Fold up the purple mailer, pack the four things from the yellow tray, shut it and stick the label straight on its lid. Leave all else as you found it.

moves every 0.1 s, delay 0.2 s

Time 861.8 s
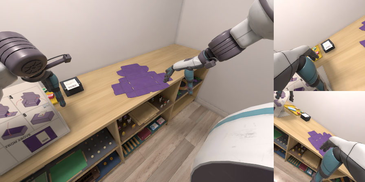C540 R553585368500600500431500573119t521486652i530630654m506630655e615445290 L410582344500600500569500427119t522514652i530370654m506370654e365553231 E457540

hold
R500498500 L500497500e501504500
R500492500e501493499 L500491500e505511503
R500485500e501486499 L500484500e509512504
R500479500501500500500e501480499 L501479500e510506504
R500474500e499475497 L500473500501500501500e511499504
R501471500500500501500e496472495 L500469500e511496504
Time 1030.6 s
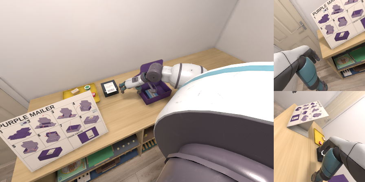C547 R486643386487594530401486499088t521503653i530612655m506612655e627586335 L362653229500600500558500418090t521497653i530387655m505387654e390559099 E450547

R465498503498504501500
R466499504498503501500
R467499505497503501500e467531509
R466499506497502500500t500502500i500498500m500499500e460546501
R461499509498501500500e449558495
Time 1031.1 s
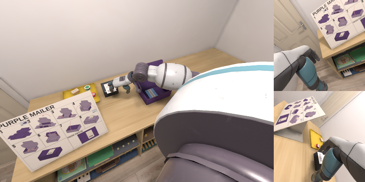C547 R466642388488595527401485507088t521503653i530612655m506612655e609596348 L362653229500600500558500418090t521497653i530387655m505387654e391559099 E450547

R456500512498500500500t500507500i500496500m500498499e438560493
R452501515498498499500t500502500i500499500m500498500e435545501
R448503519499495498500e437522514
R446504525501491498500m500499500e438507521
R445507530502488498500
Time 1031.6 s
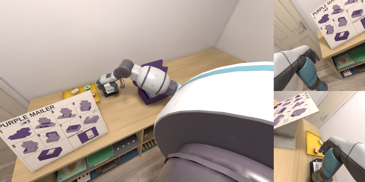C547 R442643394489597523401488505082t522507653i530609655m506610655e578620349 L362653229500600500558500418090t521497653i530387655m505387654e391559099 E450547

R445509534502485497500
R445510537503483497500
R445510538503482497500
R445512537503482497500
R447510537503482498500
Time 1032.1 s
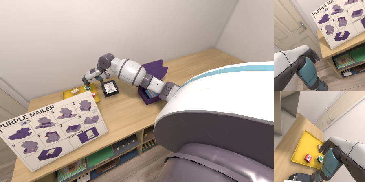C547 R413647412489597523403494477082t521507653i530609655m506609654e542616361 L362653229500600500558500418090t521497653i530387655m505387654e390559099 E450547

R452509533504484498500
R460508529503487498500
R472507521503491498500
R483505514502494499500
R493503507
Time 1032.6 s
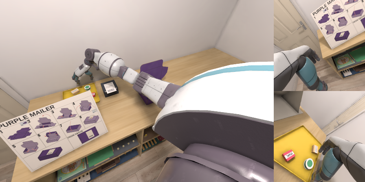C547 R389651427487596523412499452082t521507653i530609655m506609654e506603364 L362653229500600500558500418090t521497653i530387655m505387654e391559099 E450547

R499501503
R501501501501500500500
hold
hold
hold
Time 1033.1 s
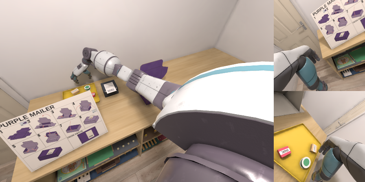C547 R387652429486596524414500449082t521507653i530609655m506609654e502601364 L362653229500600500558500418090t521497653i530387655m505387654e390559099 E450547

hold
hold
R501501501
hold
hold
hold
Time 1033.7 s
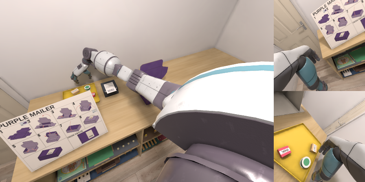C547 R387652429486596524414500449082t521507653i530609655m506609654e502601364 L362653229500600500558500418090t521497653i530387655m505387654e390559099 E450547

R502512495499504500500t500502500i500498500m500498500
R504524491498507499500t500505500i500495500m500495500
R506534490498508499500i500495500
R504533492498507500500t500506500i500494500m500494500
R503533495499505500500t500507500i500493500m500493500
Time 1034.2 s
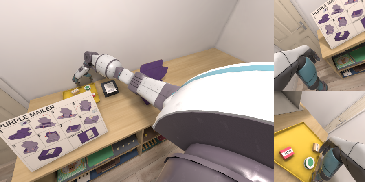C547 R389659427489597523411501455076t522509653i530606654m506606654e504604363 L362653229500600500558500418090t521497653i530387655m505387654e391559099 E450547

R501528498t500510500i500490500m500491500
R499515500500500500500t500511500i500489500m500489500
Rt500510500i500489500m500489500
R501502500t500509500i500490500m500490500
Rt500508500i500495500m500495500
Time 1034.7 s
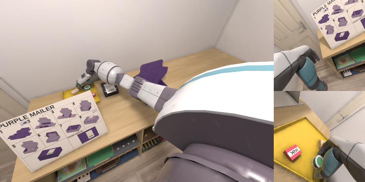C547 R389672425490597522408500460048t522523653i530592655m506592654e504609359 L362653229500600500558500418090t521497653i530387655m505387654e391559099 E450547

Rt500498500i500499500m500499500
Rt500503499i500497499m500499499
Rt500509498i500493499m500497499
Rt501514497i500491498m500496498
R501500501t500511498
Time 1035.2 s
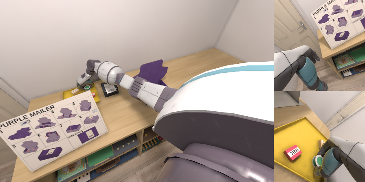C547 R389672425490597522408499460041t522526653i529588654m506588654e505610359 L362653229500600500558500418090t521497653i530387655m505387654e390559099 E450547

R501491501t500512498i500490498m500493499
R500478501
R500462501
R502453498
R511451492499502500500t500508499i500495500m501497499
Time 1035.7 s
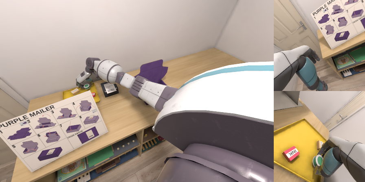C547 R390663425490597522408500460038t522528653i530586654m505587655e507608361 L362653229500600500558500418090t521497653i530387655m505387654e391559099 E450547

R523454486498505500500i500494499
R539469477498508501500t501510498m501496498
R551483469497510502500t501512498i500492498m500495498
R558494465496511502500t501513497
R559495464496511502500
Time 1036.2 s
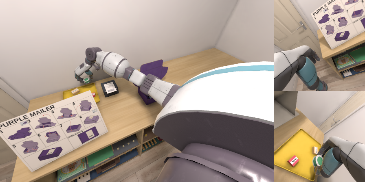C547 R404644416492597522405498470039t522527653i530586654m506587654e529611364 L362653229500600500558500418090t521497653i530387655m505387654e391559099 E450547

R558497464496511501500t501513498
R558498465495511501500
R560499468494510500500
R562500471493509499500
R564501476491508497500
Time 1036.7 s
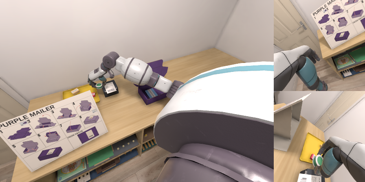C547 R432642399492598518401494489038t522528653i530586654m506587654e560615359 L362653229500600501558500418090t521497653i530387655m505387654e391559099 E450547

R565502481489507496500
R565503486488505495500e556474488
R566504491487503494500e551472488
R566504496487502493500e546473487
R564504500488501493500e535492478
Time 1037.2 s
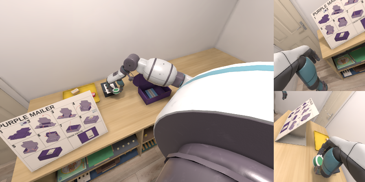C547 R469642387500600500400500502038t522528653i530586654m506587654e599603350 L362653229500600501558500418090t521497653i530387655m505387654e390559099 E450547

R564505507493499495500e530503471
R564506513499497497500e531502469
R562506521506495500500
R559505527511493502500
R557505531515491503500
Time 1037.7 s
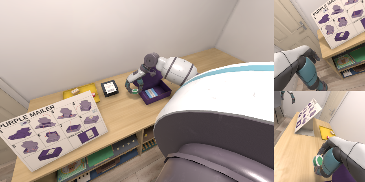C547 R499644390506600492400505499038t522528653i530586654m506587654e614602339 L362653229500600500558500418090t521497653i530387655m505387654e391559099 E450547

R555507532516491503500
R550511531515492503500
R543517529513493502500
R528527523509496501500
R512535517505498500500
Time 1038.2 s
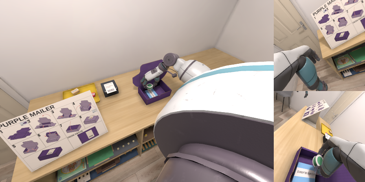C547 R528648408497598519401500484038t522528653i530586654m506587654e625606320 L362653229500600500558500418090t521497653i530387655m505387654e390559099 E450547

R502536511
R499531507
R499525503
R500520501
R500511500t501510498i499493499
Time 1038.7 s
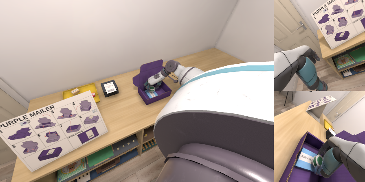C547 R531664413496597523402500482038t522528653i530586654m506587654e623610319 L362653229500600500558500418090t521497653i530387655m505387654e391559099 E450547

Rt501508499i499495499m501496499
hold
hold
Rt500505499i500497499m500498499
Rt500501500i500499500m499500500
Rt500500499i500501500
